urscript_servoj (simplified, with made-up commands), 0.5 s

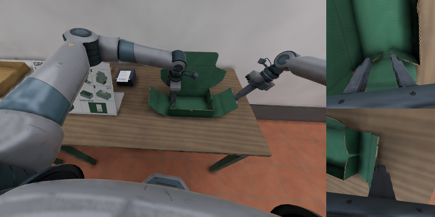R joints 87 52 -102 80 113 -69 16, 650 -333 100, -5 38 -92, 9 -92 -38, 0. L joints 88 18 -103 96 78 -75 -3, 619 26 85, 14 1 -99, -98 -10 -14, 50. Torso joints 708. Base. Head 9 54. Camera 124 11 644, 57 9 -81, 16 -99 0
right: servoj([1.5203, 0.9079, -1.7785, 1.4044, 1.9731, -1.1974, 0.2733])
right: rq_move(255)
left: servoj([1.5391, 0.3088, -1.8033, 1.6814, 1.3667, -1.3169, -0.0500])
left: rq_move(155)
set_torso([0.708])
set_base([0.000, 0.000, 0.0000])
set_head([0.1581, 0.9487])

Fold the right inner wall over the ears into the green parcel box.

right: servoj([1.6697, 0.7775, -1.8651, 1.6046, 1.8118, -1.2170, 0.6527])
left: servoj([1.5442, 0.3071, -1.8130, 1.6799, 1.3748, -1.3109, -0.0524])
left: rq_move(154)
set_torso([0.704])
set_base([0.000, 0.000, 0.0001])
set_head([0.1570, 0.9490])
